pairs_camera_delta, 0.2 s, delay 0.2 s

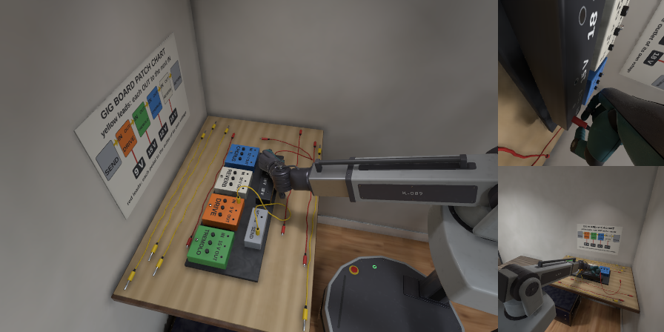R 107 -27 1154, 47 -29 83, -88 -22 42, 0, tips 16 34 104, 19 61 103, 7 32 70, -7 30 64, -18 31 56. Base. Camera 902, -1 -69 -72

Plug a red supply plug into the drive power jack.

position x=+0 y=+0 z=+0 grip=+7 thumb thumb_x=+0 thumb_y=-6 thumb_z=+1 index index_x=-1 index_y=+6 index_z=+2 middle middle_x=+0 middle_y=+2 middle_z=+11 ring ring_x=-1 ring_y=+1 ring_z=+11 little little_x=+0 little_y=+0 little_z=+10 | base forward=+0 left=+0 turn_left=+0.0
